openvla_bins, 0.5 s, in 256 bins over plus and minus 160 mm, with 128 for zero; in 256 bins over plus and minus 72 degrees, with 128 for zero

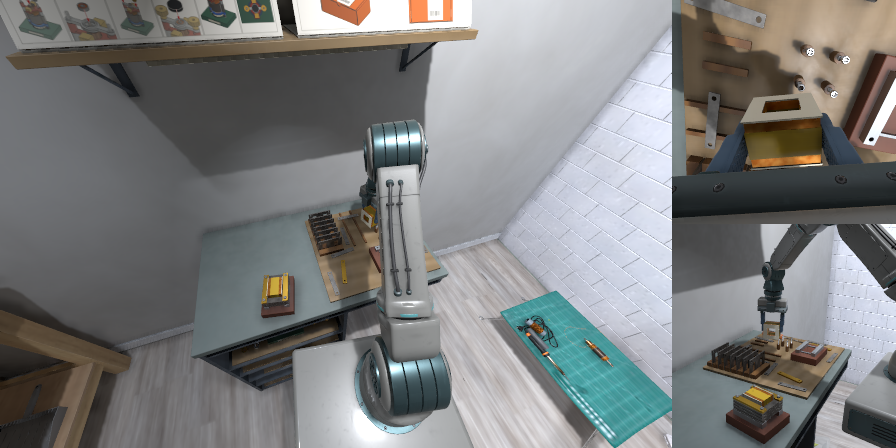R 140 -37 906, 0 68 73, 57 60 -56, 62. Base. Camera 749, 0 -68 -73

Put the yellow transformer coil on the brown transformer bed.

143 150 106 128 104 102 126 128 128 128
